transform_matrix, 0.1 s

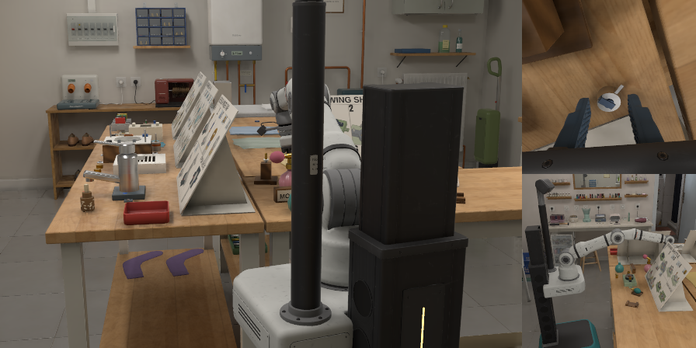R 772 -196 29, -7 -18 -98, 85 -53 4, 39. Base. Camera -1009 570 460, 92 -33 -22, -34 -94 0
matrix: 0.526 0.847 -0.070 0.772 0.830 -0.530 -0.177 -0.196 -0.187 0.035 -0.982 0.029; gripper: 0.039
base: 0.000 0.000 0.000

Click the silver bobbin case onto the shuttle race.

matrix: 0.526 0.847 -0.070 0.771 0.829 -0.530 -0.177 -0.198 -0.187 0.035 -0.982 0.018
